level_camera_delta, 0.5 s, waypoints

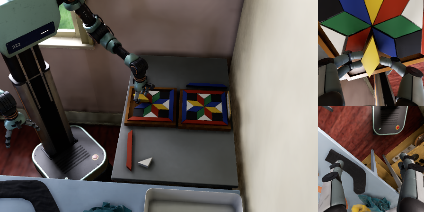R -641 1232 894, 0 100 0, 72 0 69, 126, tips 0 -75 146, 12 74 147, -12 74 147. L -111 1352 1233, 0 100 0, -44 0 -90, 33, tips 0 27 129, 12 -23 130, -12 -25 131. Base. Camera 1402, -1 75 66, 100 1 0

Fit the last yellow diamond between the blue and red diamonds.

R500500500 L499501498500500500485t500495498i500503499m500505499 B500500500
